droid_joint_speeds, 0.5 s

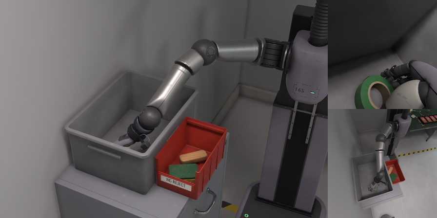R joints 116 42 13 57 102 39 -89, 595 -506 18, 16 5 -99, 29 -96 0, 79, tips 13 -7 104, 18 85 106, 4 85 105, -11 85 102. Torso joints 758. Camera 1604 89 1105, -74 -32 -59, -40 92 0

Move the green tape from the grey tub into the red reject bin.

[0.01, 0.00, -0.01, 0.01, -0.01, 0.00, 0.01, 0.31, 0.000, 0.024, 0.000, 0.000, -0.020, -0.001, 0.000, -0.026, 0.000, 0.000, -0.031, 0.000, 0.000]
